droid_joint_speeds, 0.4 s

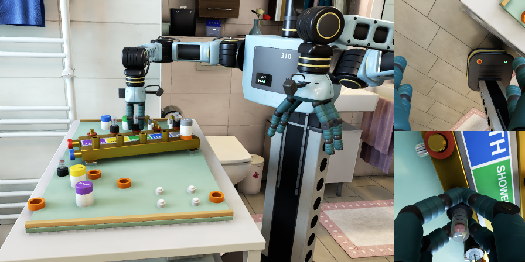R joints 87 63 -87 103 -91 91 168, 472 -292 85, 0 0 -100, 61 79 0, 0, tips 20 -1 126, 19 5 132, -19 7 131, -19 0 127. L joints 122 61 -109 98 -74 97 -54, 472 309 207, 0 0 -100, 0 -100 0, 112, tips 19 66 131, 19 -66 131, -19 -66 131, -19 66 131. Torso joints 662. Base. Camera 1105 636 432, -67 -68 -31, -72 69 4

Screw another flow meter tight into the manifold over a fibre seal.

[-0.02, 0.01, 0.02, 0.01, 0.00, 0.00, -1.02, 0.87, -0.001, -0.088, 0.050, 0.000, 0.122, 0.101, 0.000, 0.119, 0.098, 0.000, -0.116, 0.088, 0.00, 0.00, 0.00, 0.00, 0.00, 0.00, 0.00, 0.00, 0.000, 0.000, 0.000, 0.000, 0.000, 0.000, 0.000, 0.000, 0.000, 0.000, 0.000, 0.000, 0.000, 0.000, 0.000, 0.000]
